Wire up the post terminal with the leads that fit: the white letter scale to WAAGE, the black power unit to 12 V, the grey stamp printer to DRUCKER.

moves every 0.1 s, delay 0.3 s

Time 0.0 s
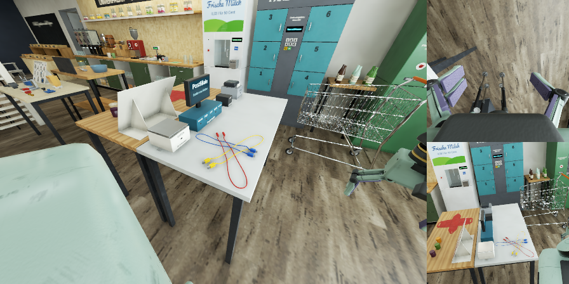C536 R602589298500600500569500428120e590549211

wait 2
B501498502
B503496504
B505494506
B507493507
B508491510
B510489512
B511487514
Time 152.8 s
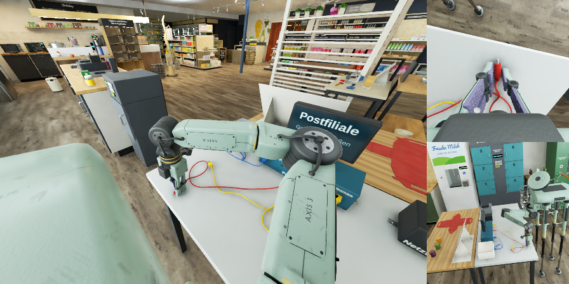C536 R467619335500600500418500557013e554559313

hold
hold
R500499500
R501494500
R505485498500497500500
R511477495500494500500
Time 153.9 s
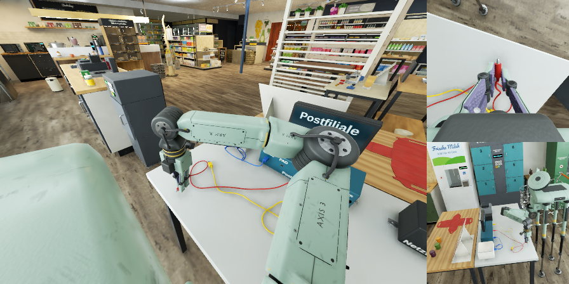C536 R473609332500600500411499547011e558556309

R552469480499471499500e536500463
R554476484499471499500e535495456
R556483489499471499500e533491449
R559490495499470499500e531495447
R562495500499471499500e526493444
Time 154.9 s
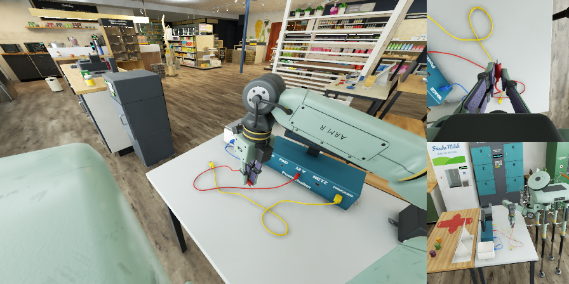C536 R525589321500600500411500455011e592554267

R559500482500471499500e503496447
R559500476500471499500e500498446
R557500473500471499500e497498448
R555501471500471500500e495501452
R555503470499471499500e493501456
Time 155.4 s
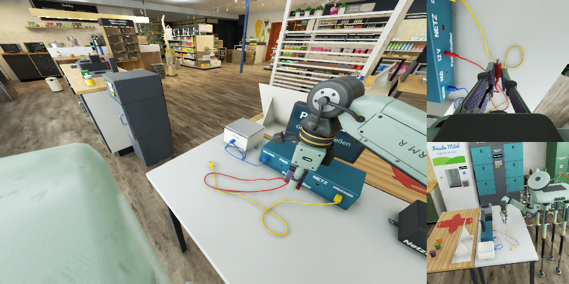C536 R556589316500600500446500416011e597555240

R554507468499470499500e491502457
R551511467500470499500e490504459
R549516465500470500500e488504459
R547520463500471499500e488507463
R546521462499471499500e487506466
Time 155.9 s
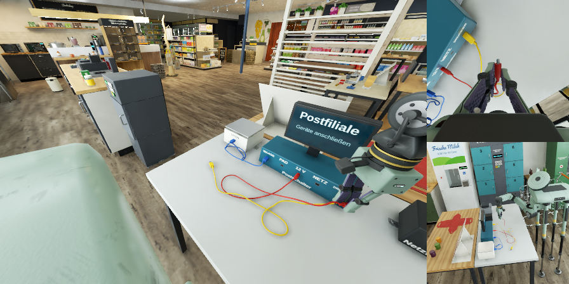C536 R588591299500600500500500400011e594556216

R545521464500471499500e489510471
R544521467500472500500e489504477
R540519473500476499500e494507485
R536516483499482499500e500509495
R530514495500488499500
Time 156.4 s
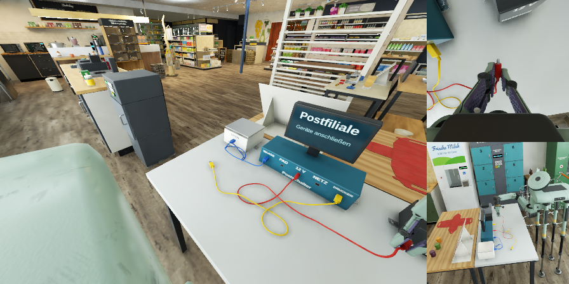C536 R612601280499600501549501413012e588560197

R523511505500493499500
R516507510500497499500
R510503511
R506502507
R503501504
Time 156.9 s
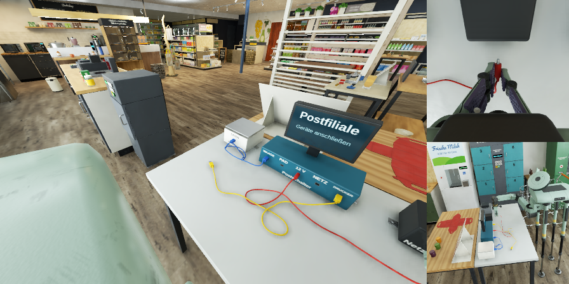C536 R628608276500600500569500428012e589564195

hold
hold
hold
hold
R500500500
R502501501501499499500
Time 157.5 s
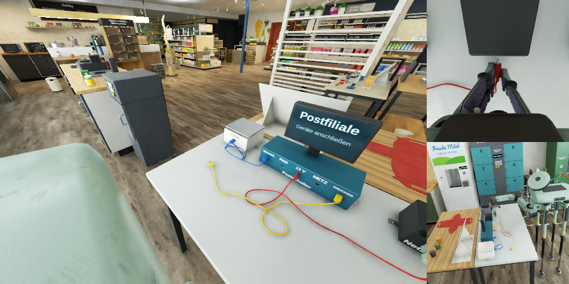C536 R630609278500600500569500428011e591565198

R503501502502498498500
R503501503502498498500
R504501503
R504501504501500499500
R504501504
R504500504
R504500504
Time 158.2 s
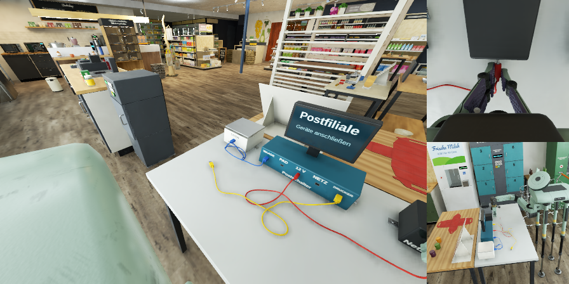C536 R631609279502600503571500429011e591565198

R504500505
R505500505
R506500506
R506500507
R507500508
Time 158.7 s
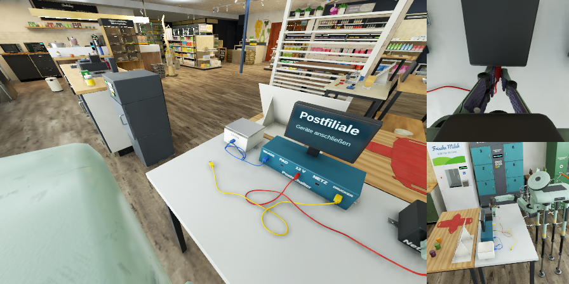C536 R633610281503600503570500429011e592566200

R507500507
R508500509
R500501501501500499500
hold
hold
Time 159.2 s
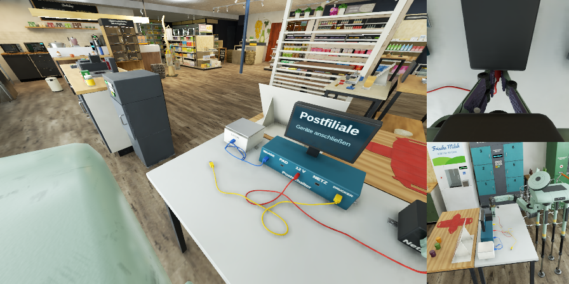C536 R635610282501600501571500429011e593566203

hold
hold
hold
R500500501501500499500
R499500500
R499500500501500499500
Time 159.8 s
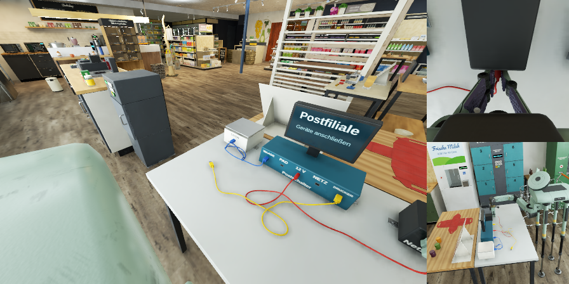C536 R634610282502600502571500429011e593565202

hold
hold
R499500500500500500516
hold
hold
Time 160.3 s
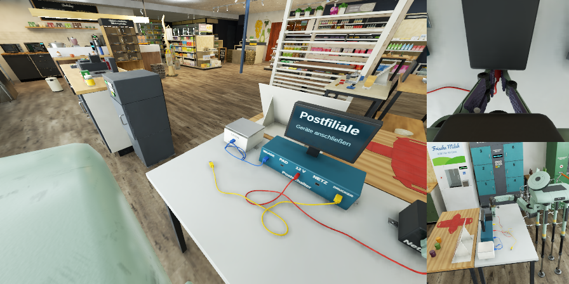C536 R634610281503600503571500429011e592566201

hold
R500500500
hold
hold
hold
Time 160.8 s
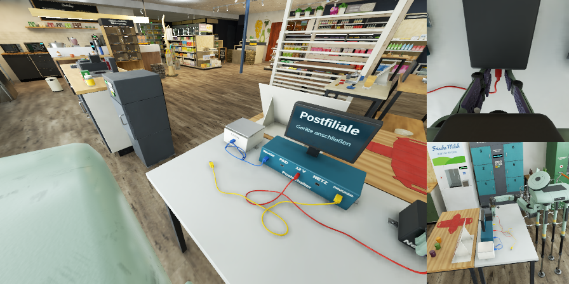C536 R634610282503600503571500429028e592566201

R500496500
R500490500
R499482500499500501500
R499475499
R498469498499500502500
R495466496499499502500
R488468490499497501500
R479475486499495501500
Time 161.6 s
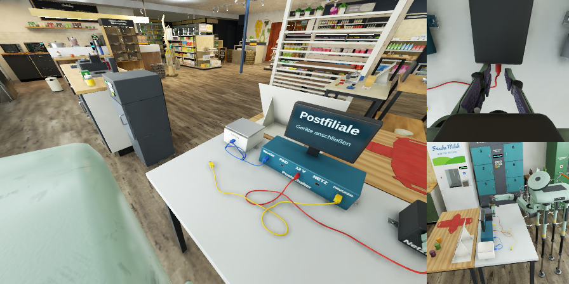C536 R634603281502600502571500429028e592562202

R468485489499492501500
R459492497499489501503
R451499512499488500503
R448503525500488500500
R446506536500487501500e507496517
